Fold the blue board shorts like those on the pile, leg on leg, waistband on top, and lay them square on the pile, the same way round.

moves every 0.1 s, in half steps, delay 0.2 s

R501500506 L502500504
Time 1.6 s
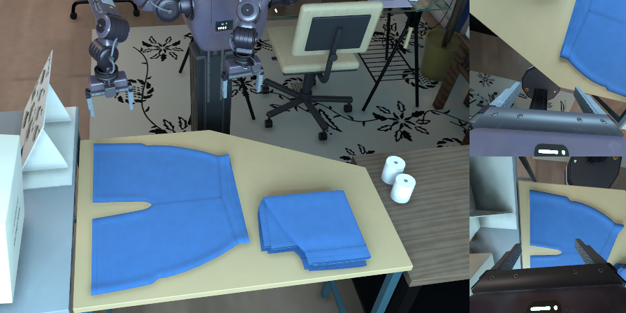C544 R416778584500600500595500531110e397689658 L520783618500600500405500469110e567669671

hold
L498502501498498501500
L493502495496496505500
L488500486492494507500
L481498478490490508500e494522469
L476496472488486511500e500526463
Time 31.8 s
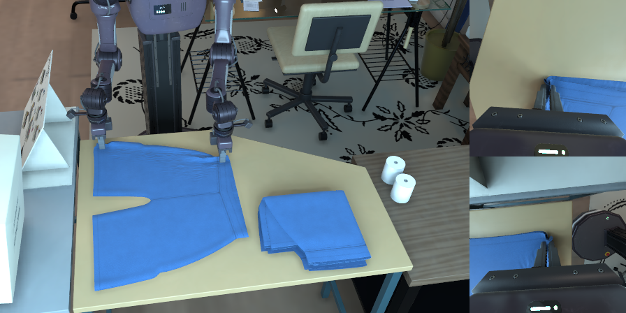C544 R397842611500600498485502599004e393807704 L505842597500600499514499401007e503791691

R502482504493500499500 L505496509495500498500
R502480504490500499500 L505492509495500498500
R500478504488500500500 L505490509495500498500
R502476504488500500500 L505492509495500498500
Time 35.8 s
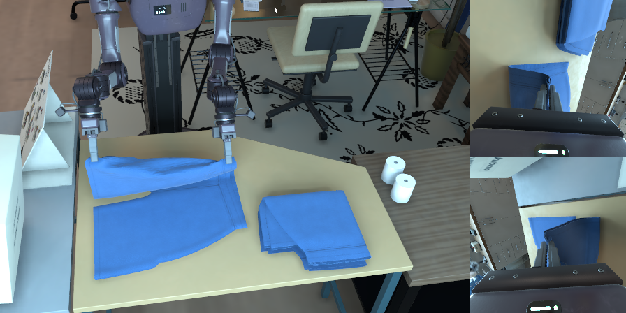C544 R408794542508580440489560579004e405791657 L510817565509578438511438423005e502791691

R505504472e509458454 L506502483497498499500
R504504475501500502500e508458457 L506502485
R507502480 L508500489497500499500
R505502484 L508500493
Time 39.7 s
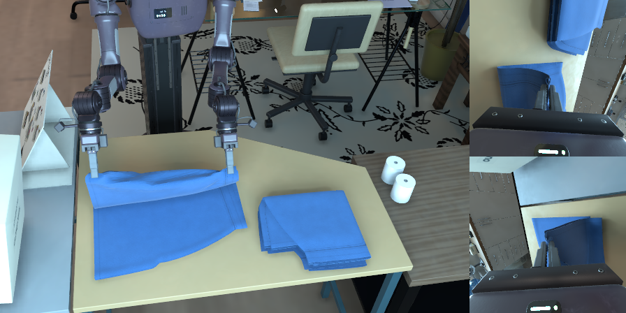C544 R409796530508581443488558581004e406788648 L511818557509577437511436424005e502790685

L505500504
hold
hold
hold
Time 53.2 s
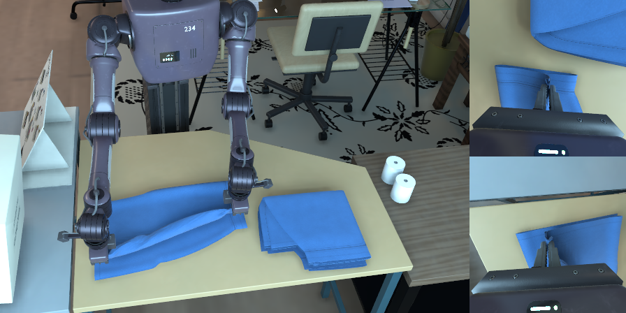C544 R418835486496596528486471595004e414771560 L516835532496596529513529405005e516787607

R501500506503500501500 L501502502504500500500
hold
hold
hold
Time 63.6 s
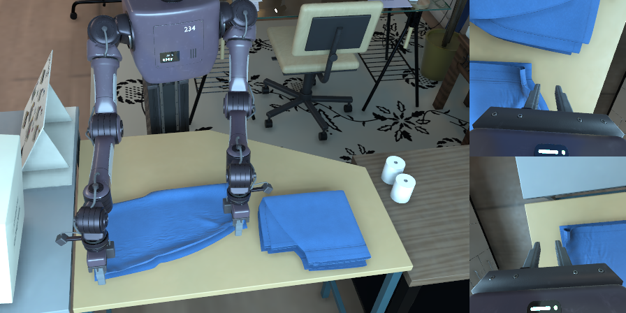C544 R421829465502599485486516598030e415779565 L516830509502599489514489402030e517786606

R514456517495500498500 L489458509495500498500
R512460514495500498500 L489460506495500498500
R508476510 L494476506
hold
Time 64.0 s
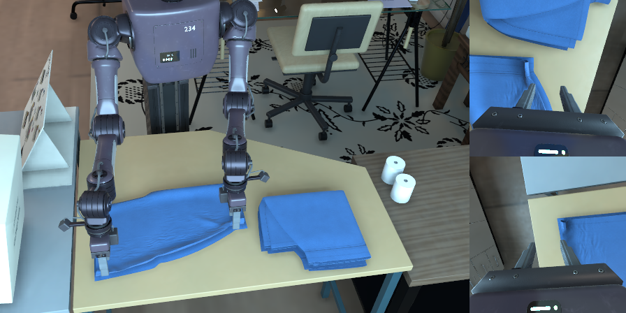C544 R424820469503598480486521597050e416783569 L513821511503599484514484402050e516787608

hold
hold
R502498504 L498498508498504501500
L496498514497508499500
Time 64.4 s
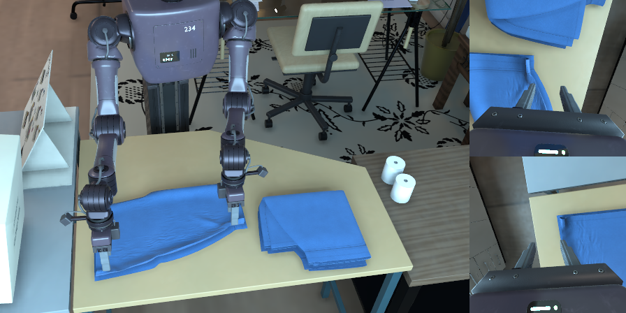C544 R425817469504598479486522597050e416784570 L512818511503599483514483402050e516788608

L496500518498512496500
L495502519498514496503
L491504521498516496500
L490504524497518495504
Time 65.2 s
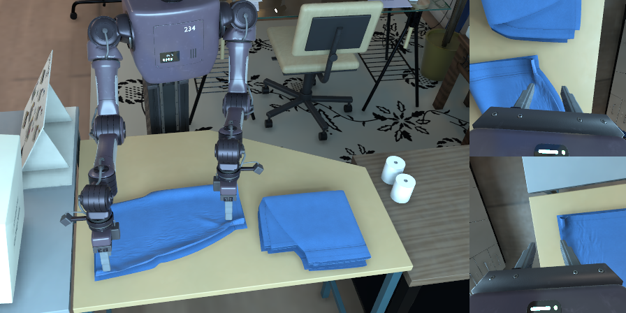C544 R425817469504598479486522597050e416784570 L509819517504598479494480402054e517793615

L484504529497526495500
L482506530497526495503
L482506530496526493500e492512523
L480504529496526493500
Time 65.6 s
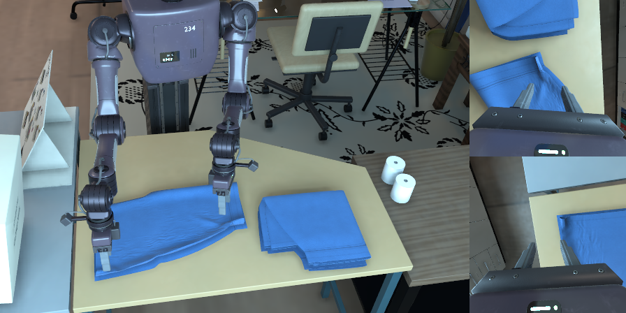C544 R425817469504598479486522597050e416784570 L506820523504597476475478406056e516797621

L477504529498526492500
L477508529498528492504
L475508530498530492500
L473506529500530491500
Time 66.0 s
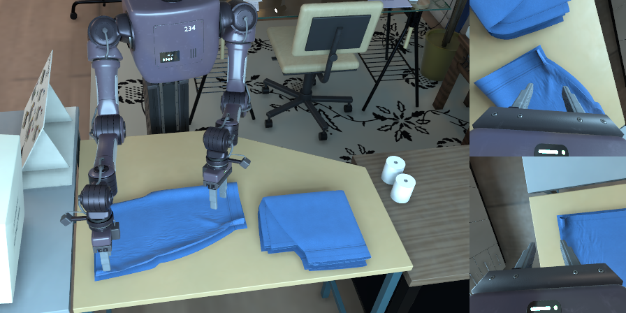C544 R425817469504598479486522597050e416784570 L500821530505596473453478414063e515801628

L473508529499530489500
L473510526499530489503
L472508524500528491500
L472506524498528492500
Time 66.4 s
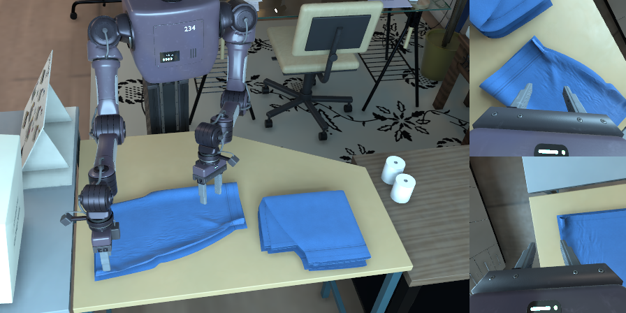C544 R425817469504598479486522597050e416784570 L495823535505595470435481426063e516802632

L474508523498526492500
L476508522501524493503
L475506521499522494500
L476506518499522494500
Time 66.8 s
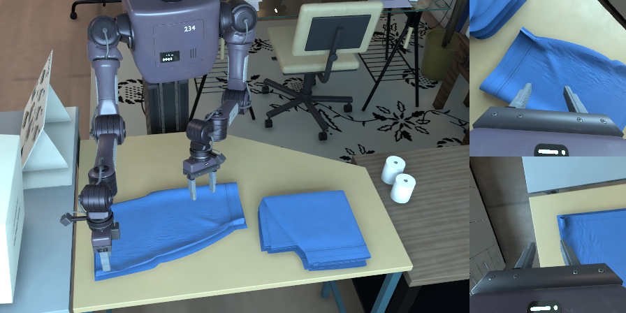C544 R425817469504598479486522597050e416784570 L488825541505595468418486444069e517804636

L480506518499520494500
L484504516499516494500
L484504513500514496500
L487502509501510497500
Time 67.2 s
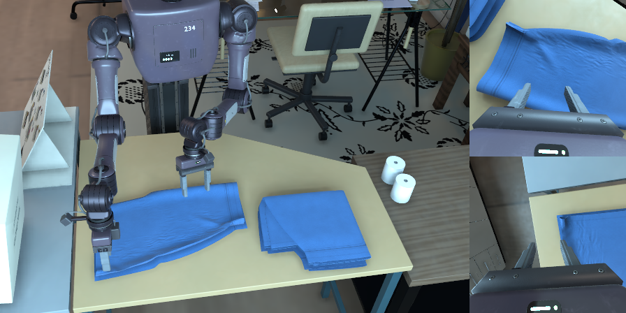C544 R425817469504598479486522597050e416784570 L483827544505594467411489456069e518804638

L493500508499506498500
hold
hold
hold
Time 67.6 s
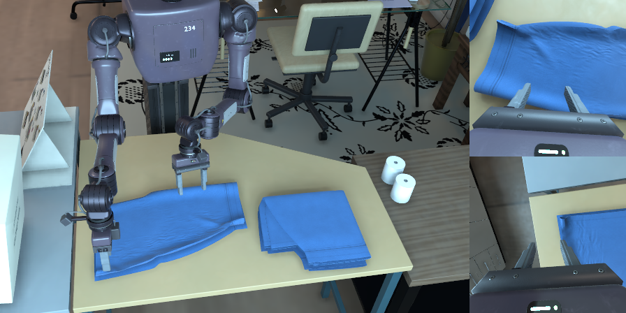C544 R425817469504598479486522597050e416784570 L480828546505594466407492464069e519804638

hold
hold
L502500499
hold
hold
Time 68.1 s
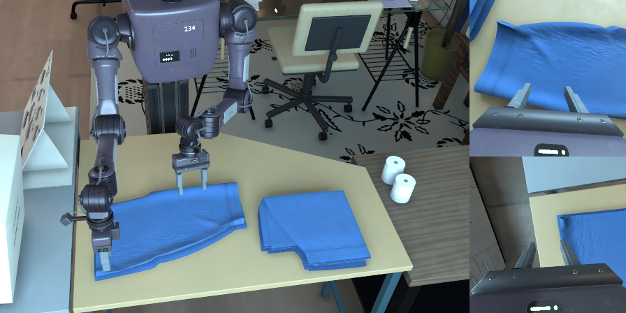C544 R425817469504598479486522597050e416784570 L481828546505594466407492464069e518804638

hold
R501496502498500501500
R504494500496498502500
R508488493496496505500
R514482488492494507500
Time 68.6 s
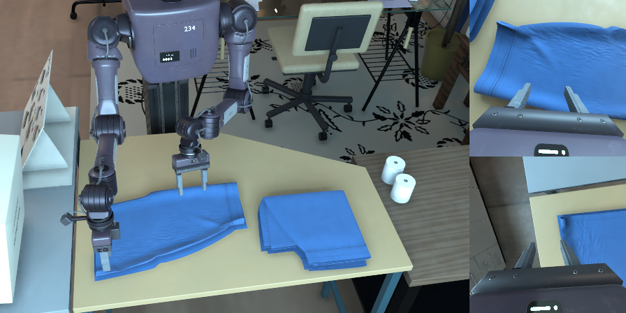C544 R425817469503597477486523596050e416784570 L481828545505594466407492464069e518804638

R521476479487490509500
R528472476483488511500
R535466472482486512500
R544460469478482514500
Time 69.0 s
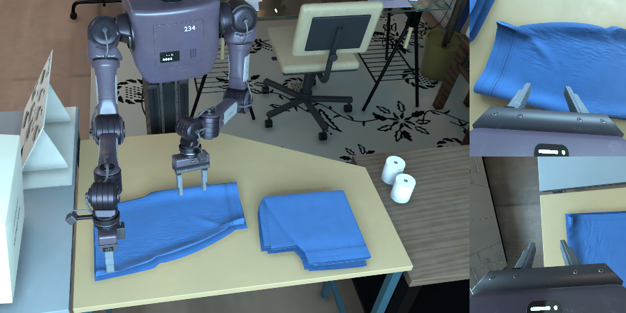C544 R429812464498595469477530593050e416782568 L481828545505594466407492464069e518804638

R554456466476480518500
R561454466474476519500e497478481
R569452468473472517500e495478482
R578454475473470517500e497476481
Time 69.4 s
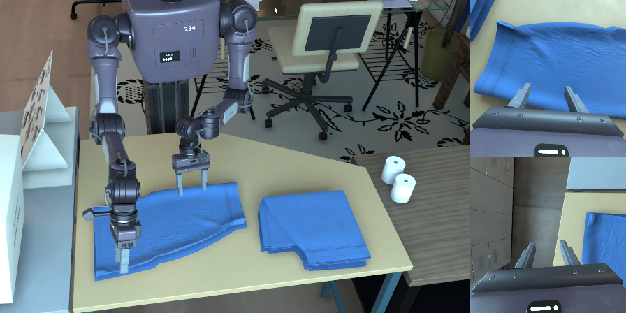C544 R439805457493589455462539584050e416780566 L481828545505594466407492464069e518804638

R587458479473468517500e498474480
R589464487474466519500e497472481
R587468496477464520500e496468480
R579472502479466521500e495464478
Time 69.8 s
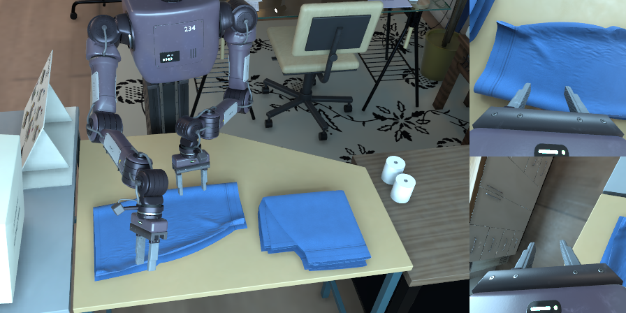C544 R456796451494577436438547563050e414775563 L481828545505594466407492464069e518804638

R564482508483468523500e493458474
R543488513489472526500e490452474
R517492511493478529500e490446474
R495496507494482531500e486442475
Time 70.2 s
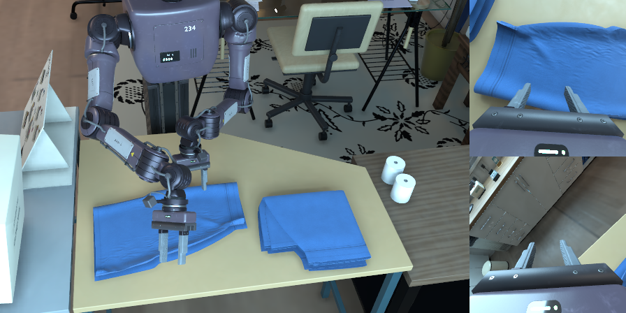C544 R472791451499566425417541538050e412768558 L481828545505594466407492464069e519804638

R481500506497484531500e487438477
R477508508499484528500e492440482
R484518513505482522500e496442484
R496532523514476517500e502446487
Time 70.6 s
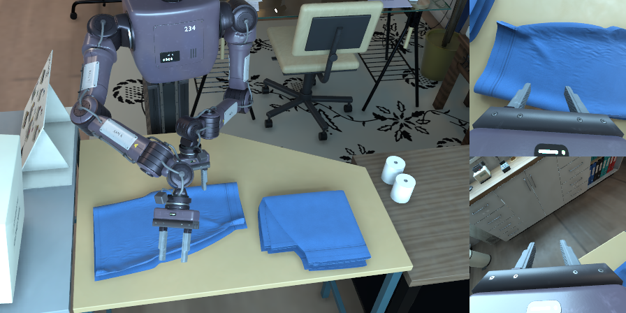C544 R471791453494562422405521524050e408755553 L481828545505594466407492464069e518804638

R509546534520472512500e504454491
R517556548526472506500e511458494
R516558558534474504500e513464495
R509556561536478503500e513466495
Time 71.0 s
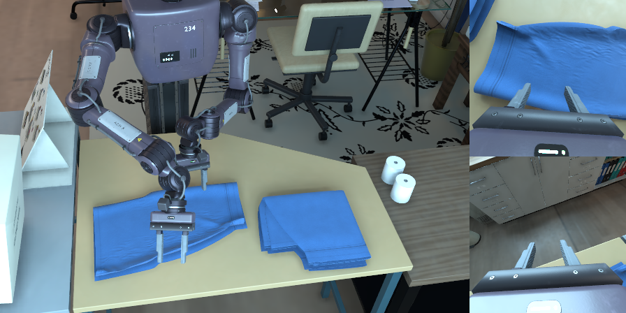C544 R471800458501570429401508507050e406744550 L481828545505594466407492464069e518804638

R499554564536482503500e517470498
R487546564536486503500e515476498
R479538562536490503500e511476499
R469534560535494506500e513476499
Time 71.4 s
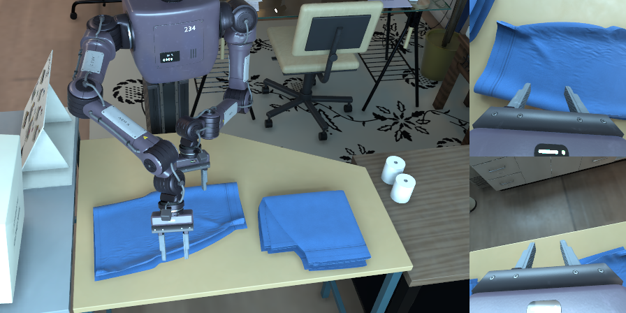C544 R471813471508587451400506494050e408736549 L481828545505594466407492464069e518804638

R466524558533498507500e513478499
R465516552531502506500e511482499
R464512547528504505500e512482500
R464506543525504504500e510480501
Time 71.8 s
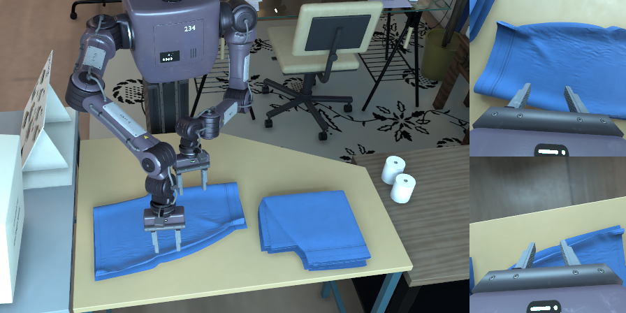C544 R464820483506597475400504492050e408730549 L481828545505594466407492464069e519804638

R466502537521506505500e510486501
R471498530516506505500e512492500
R478498526514506504500e512494500
R482500521511504503500e512498500
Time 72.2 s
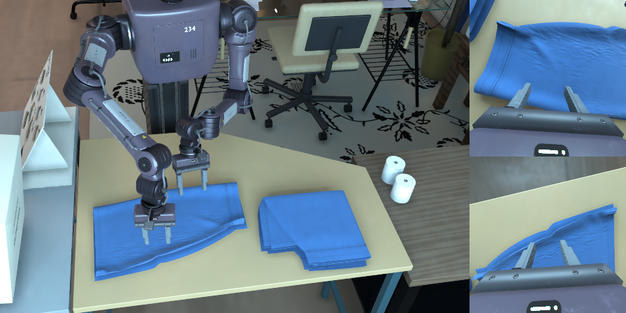C544 R457821491502600492400502497050e408726549 L481828545505594466407492464069e518805638

R487498514508502502500e512500500
R493496508
hold
R500498504501500502500
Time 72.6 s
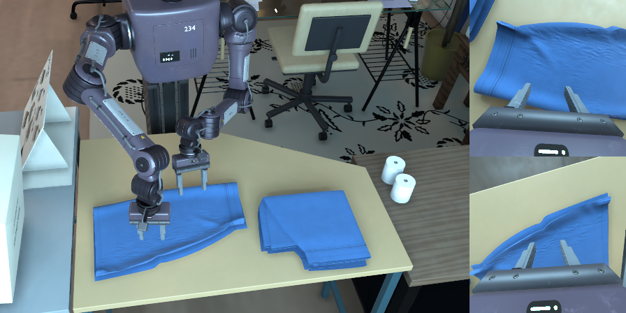C544 R453821495500600500400500499050e409724549 L481828545505594466407492464069e518804638

hold
hold
hold
hold
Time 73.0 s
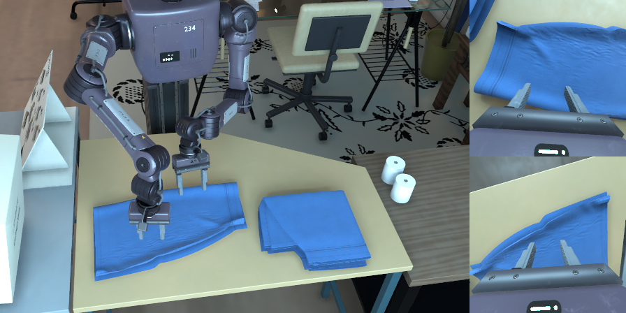C544 R453821495500600500400500499050e409724549 L481828545505594466407492464069e518804638

R502500504500500500503 L492498502500502500500
R505502504500498500505 L483500502499504498500
R506506506 L476500502499504498500
R506508506499498498508 L471500502499506498500
R507508505499496498500 L467500502498508496500
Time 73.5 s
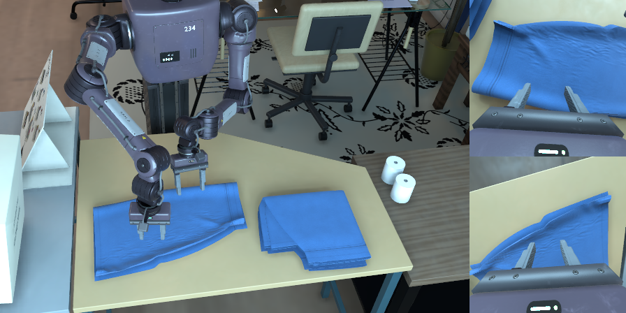C544 R453822495500600500400500499050e410724549 L479828545505594466407492465069e518804637

R507508505500494500504 L464500501498508496500
R510510506500494500500 L463502502498508496500
R510512506500496500504 L463502502496510497500
R508514507498496501500 L463504502498510496500
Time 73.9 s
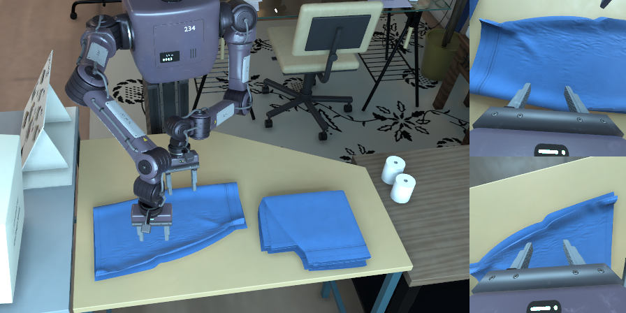C544 R455825496500600500400500495062e411726549 L470828545506593464405494471069e518803633

R508514507498494501504 L462504501498510496500
R507514505500494500500 L463506502498510496500
R506516506500494500500 L467508502498508496500
R506518506 L471512502498506496500
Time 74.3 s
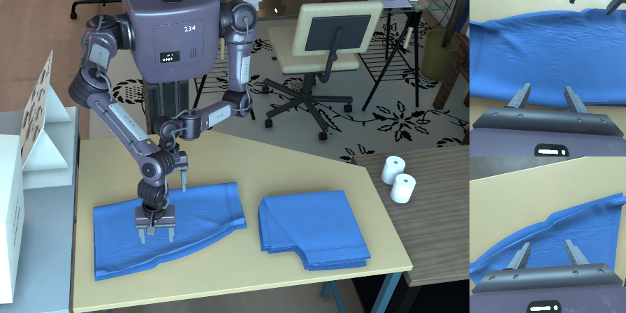C544 R457828496500600500400500491070e413728549 L462830545506592462402497478069e517801629

R506518506500498500500 L475512500499506498500
R503514505500498500500 L479512503
R502514504500496500500 L481512503500504500500
R502514504 L483510502
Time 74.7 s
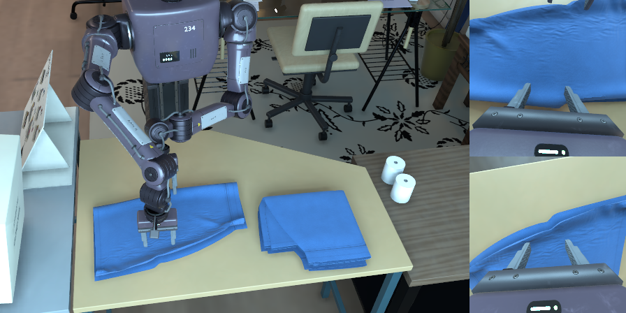C544 R458832497500600500401500489070e414730549 L456832545506592461402499482069e516800626

R501512506 L488510502499502498500
R500508504 L492508502499502498500
R502506504499498498500 L494508501500502500500
R502504504 L496504502
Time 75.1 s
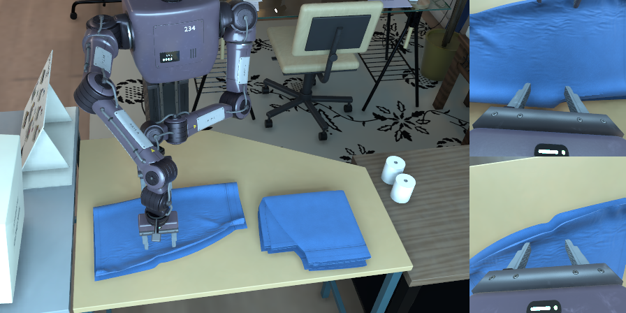C544 R458836497500600500401500487070e415732549 L452835545506592461401500485069e515799624

hold
hold
hold
L501500502
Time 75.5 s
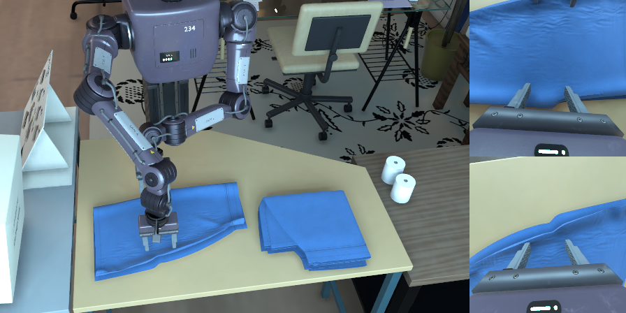C544 R458837497501600500401501486070e415732549 L451836545506592461401500486069e515798623

R500502504 L501504502
R499506503 L501506502
R499506503 L502508504
R502504504 L502508504
R502504504 L501506502
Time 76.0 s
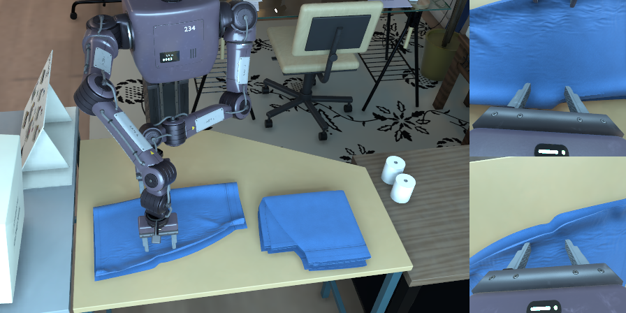C544 R458838497501600500401501486070e415733549 L451838545506592461401500485069e516798623

R500504504 L501506502
R499504503 L501506502
R499504503 L501508502
R502504504 L501506502
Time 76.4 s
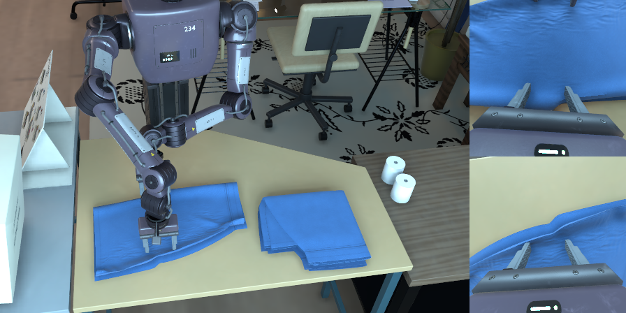C544 R458839497501600500401501486070e415734549 L451839545506592461401500485069e516798623

R502504504 L502506504
R500502504 L502508504
R500500504498500501494 L501508502500500500495
R499502503 L501508502
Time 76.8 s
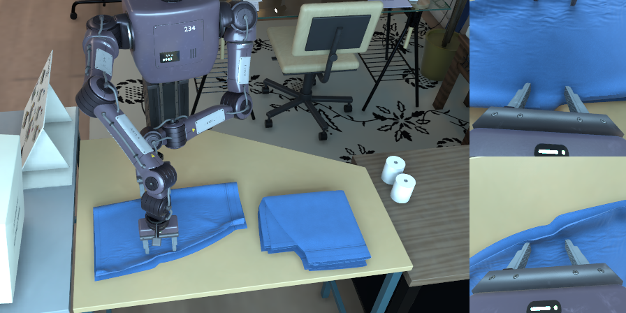C544 R458840497501600500401501486070e416735549 L451841545506592461401500485069e517798623

R501502502501500502494
R501502502 L501508502
R501502502500500500500
R499502503 L502508504
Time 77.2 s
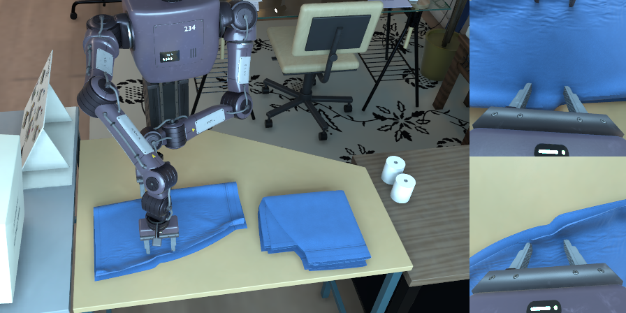C544 R458841497500600500401500486064e417736549 L451841545506592461401500485064e517798623

R499502503500500500494 L502508504500500500494
hold
R502504504
hold
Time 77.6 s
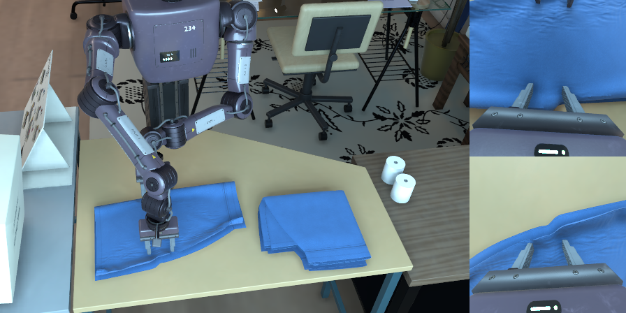C544 R458841497500600500401500486058e417736549 L451841545506592461401500485058e517798623

R500504504500500500495 L504508503502500499495
hold
R499504503
hold
